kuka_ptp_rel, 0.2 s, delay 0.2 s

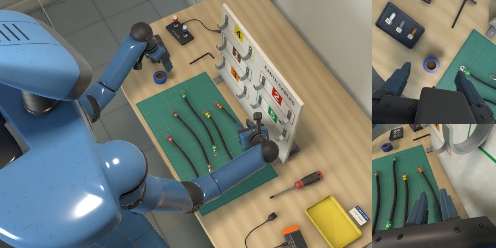R joints 4 24 64 54 -76 97, 637 -81 822, 27 77 -58, 94 -34 0, 27. L joints 12 14 105 2 -103 1, 552 307 877, 27 3 -96, 20 -98 3, 94. Torso joints 651. Base. Camera -117 -750 2544, 30 40 -86, 78 -62 -2

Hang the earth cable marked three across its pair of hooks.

R: PTP_REL {A1 -0.13, A2 0.13, A3 -0.95, A4 0.16, A5 0.58, A6 -0.62}
L: PTP_REL {A1 0.00, A2 -0.02, A3 0.05, A4 0.00, A5 -0.02, A6 0.00}
